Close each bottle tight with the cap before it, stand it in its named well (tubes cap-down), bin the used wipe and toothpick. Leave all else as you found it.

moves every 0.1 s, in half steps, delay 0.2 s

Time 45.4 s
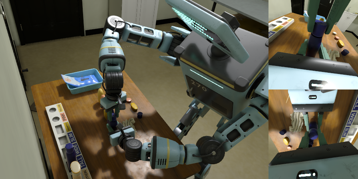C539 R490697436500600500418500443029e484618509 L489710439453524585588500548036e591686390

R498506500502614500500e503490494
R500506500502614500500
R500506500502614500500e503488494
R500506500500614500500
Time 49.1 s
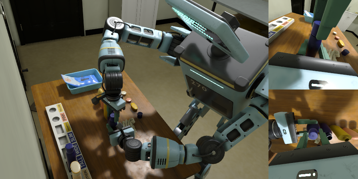C539 R490698436500600500423500564039e484620510 L489710439453524585588500548036e591686390

R502500500498386500500
R502500500500386500500e498508502
R500500500500386500500
R500500500500384500500e500502498
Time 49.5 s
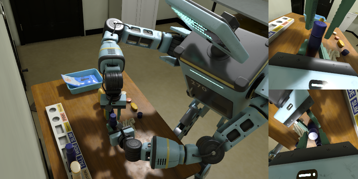C539 R490698436500600500401500484039e483622510 L489710439453524585588500548036e591686390

R500500502500386500500
R500498500500390500461
R500500500500416500500e500502500
R500500500498448500500
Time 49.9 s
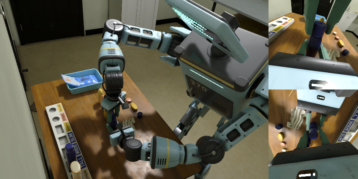C539 R490698436500600500447500415039e483623510 L489710439453524585588500548036e591686390

R502500500500476500500
hold
R500500500500518498500
R500500500500544500500
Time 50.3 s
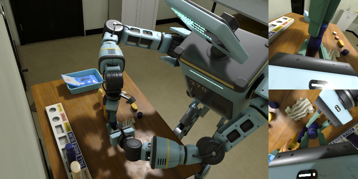C539 R490697436499600500488500401029e483624510 L489710439453524585588500548036e591687390

R500500500500576500500
R502500500500600500500e502492496
R500500500500612500500
R500502500500614500500e502490498
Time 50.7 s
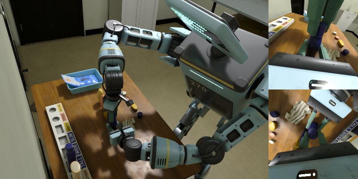C539 R490698436500600500459500409029e483624510 L489710439453524585588500548036e591687390

R500502500502616500500
R500500500502616500500e502494496
R500502500502616500500e502490498
R500500500500616500500
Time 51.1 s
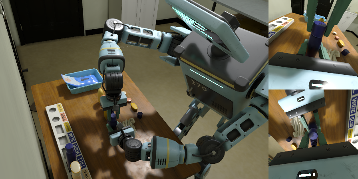C539 R490698436500600500402500481029e483622510 L489710439453524585588500548036e591686390

R500500500502616500500e502492498
R500502500502616500500
R500500500502614500500e503488494
R500500502502616500500
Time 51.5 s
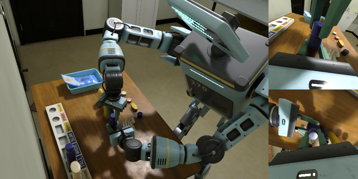C539 R490698436500600500415500553029e484620510 L489710439453524585588500548036e591686390

R500500502502614500500
R500502502502614500500e504486496
R500502500502612500500
R500500500502602500500
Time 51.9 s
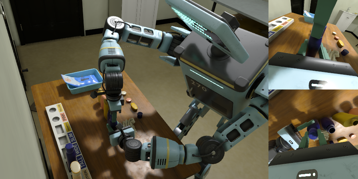C539 R490698436500600499493501600029e484618509 L489710439454524586588499547036e590686390

R498502500500578500500
R498502500500552500500
R498502500500528500500
hold
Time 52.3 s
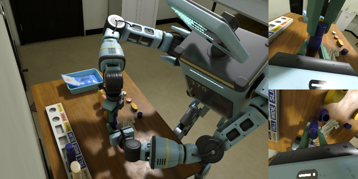C539 R490698436500600500550500587029e485617509 L489710439455524586589500546036e590686390

R500502500500506500500
hold
R500502500500504500515
hold
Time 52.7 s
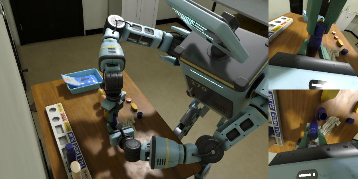C539 R490698437500600500559500581029e485617509 L489710439455524586589500546036e590686391

R500500500
hold
hold
R500500500498490502500e502494498
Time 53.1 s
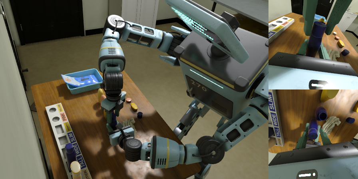C539 R490698437500600500560500580044e485617509 L489710439453524585588500548036e591686390

R500500500497476506500
R498500500495454515500
R498500500496432520500e497508512
R498498498496422526500
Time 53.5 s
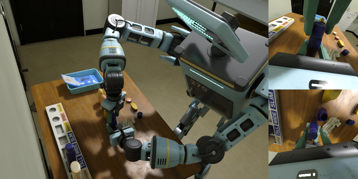C539 R490698437497600498550503587044e485616510 L489710439453524585588500548036e591686390

R498498498499418530500
R498498498503420530500
R498498498507426529500
R498498498506444524500
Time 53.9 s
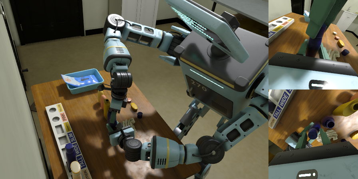C539 R490698436482598491499509600044e485617512 L489710439453524585588500548036e591686390

R500498500506464518460e496514504 L500500500500500500528
R500500500503482508460
R500502500500494502462
hold
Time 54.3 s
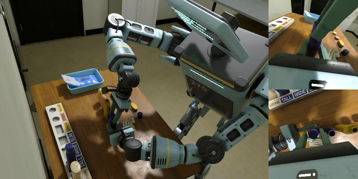C539 R490697436470594485456501590038e484617513 L489710439453524585588500548041e591686390

R500500502
R500490502
R500476500
R500454500
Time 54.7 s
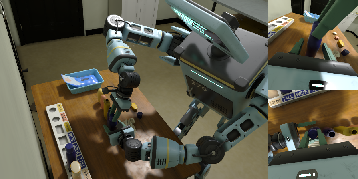C539 R490697436470594484454500589029e484618513 L489710439453524585588500548064e591686390

R500434500
R500424500
R498422496e505482514
R481434488e502492504
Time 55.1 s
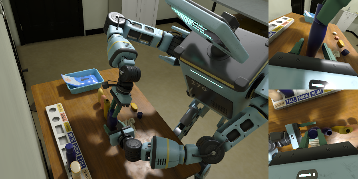C539 R490688436470594484454500589029e485615516 L489710439453524585588500548064e591686390

R462452475e501494492
R440474459e502496474
R423492447500498500500e498506462
R414500442e498512454
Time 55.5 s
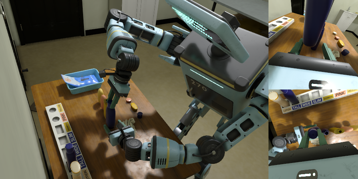C539 R484673432469594484454500589029e486612515 L489710439453524585588500548064e591686390

R412500440e501508448
R410502440500500500500e503514442
R412502440e506516435
R412506440498500500500e509518429
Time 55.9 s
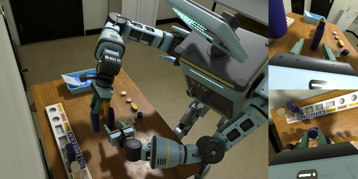C539 R465673420470594485454500589029e486614503 L489710439453524585588500548064e591686390

R414514444498498500500
R429528452
R446542463
R468550477
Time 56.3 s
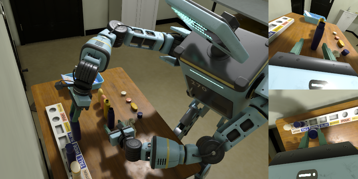C539 R446675408471594484453500588029e488620488 L489710439453524585588500548064e591686390

R485552491
R496542498
R498526500
R500512500
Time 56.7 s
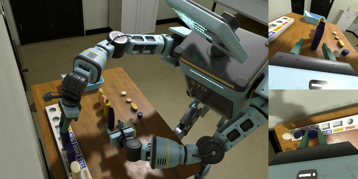C539 R440685404470594484453500588029e489627483 L489710439453524585588500548064e591686390

hold
hold
hold
R502502500502504500500
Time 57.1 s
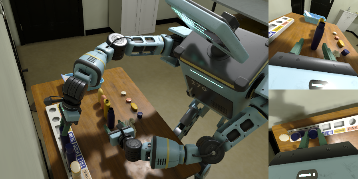C539 R440687404470594484453500588029e489628483 L489710439453524585588500548064e591686390

R502508498504504502500
R502512498504504502500
R500516500
R500518500
R500522500
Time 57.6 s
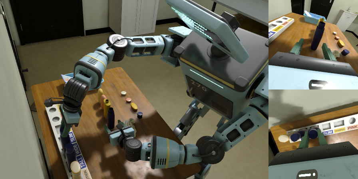C539 R441689403469594487455498589029e489629481 L489710439453524585588500548064e591686390

R500520500e500506498
R500520500e500506498
R500516500e500506498
R500512500e500506496
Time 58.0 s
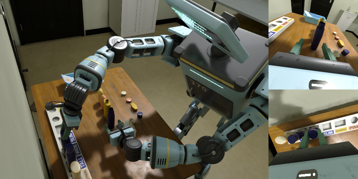C539 R440693404469594487455498589029e489631480 L489710439453524585588500548064e591686390

R500504500e500500498
hold
hold
hold
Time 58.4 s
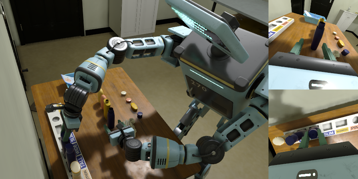C539 R441695404468594487455498589029e489631480 L489710439453524585588500548064e591686390

R500502500500500500513
hold
hold
hold
R510490501502496500500 L502500500
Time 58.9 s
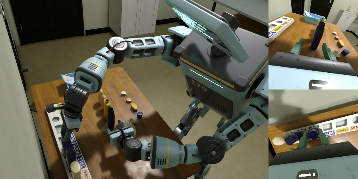C539 R441695404468594487455498589042e489631480 L489710439453524585588500548064e591686390

R524470504504490500500 L504500498
R549456509508478499500 L513500487500498500500
R578452515512464501500 L528500473
R600464515516452500510e495456533 L544502456500498500500
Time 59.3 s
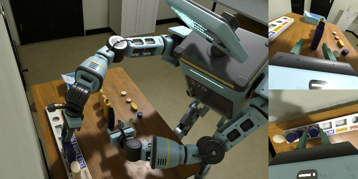C539 R443693404469594487452496588042e489629482 L489710439453524585588500548064e591686390

R608482514520444500500 L560502438500496500500
R612496514520440500500 L573502427500496500500
R610500512520438498500 L577502424500496500500e583516440
R612498514520438498500 L577500424e583510444
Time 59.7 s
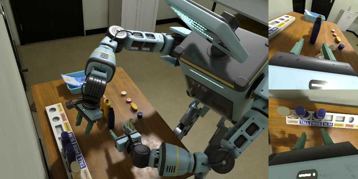C539 R463686407473595488426487566052e488621489 L498710430451525584586500550064e602691380

R612500514518438498500 L577500424502496502500e582508452
R610502514516438497500 L577502424e582504458
R610500512516440497500 L575502425500496500500
R610500514516440497500e512484479 L575502427
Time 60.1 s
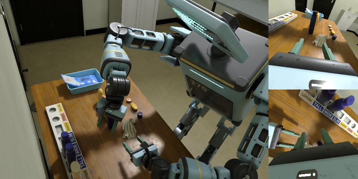C539 R487686410478597491405481525052e488618490 L515711413448524582585500553064e620694368

R610500514514438497500 L577502426500496500500
R610500514514438495500 L577500424
R608500512512440495500 L575502425500496500500
R610500512512438495500e520494460 L573502427
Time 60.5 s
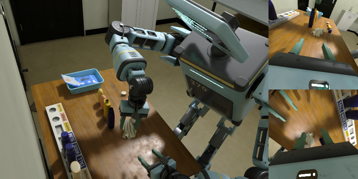C539 R511686413484598493404483477052e490615486 L531711397446524580583500556064e638693361

R610502514510438495500e524496456 L570502433502498500500
R610508514510438495500e526500451 L557500446502498500500
R610524514507438493500e531512443 L538500460500498500500
R610546512507438493500 L520502478
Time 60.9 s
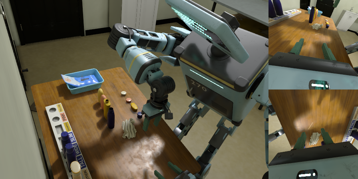C539 R537686416490599496428490431052e496614474 L549711379444524579581500558064e655690357

R610572512507438493500 L507502491
R601586511505442493500 L502500500
R591590509503450494500
R569576510501462494500e534550455 L500500500
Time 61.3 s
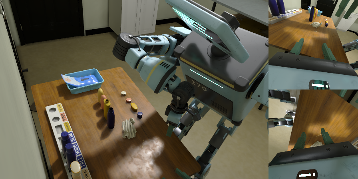C539 R558696418495600499462497408052e502620463 L553711375443524579581500559064e657689356

R543552506502476496500e525532471
R520528502500488498500e513518487
R508512499e504506496
hold
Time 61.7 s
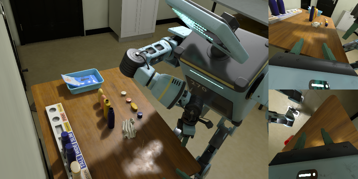C539 R574712420499600500492500400052e510631452 L553711375443524579581500559064e657689356

hold
hold
B500499500
B500496499
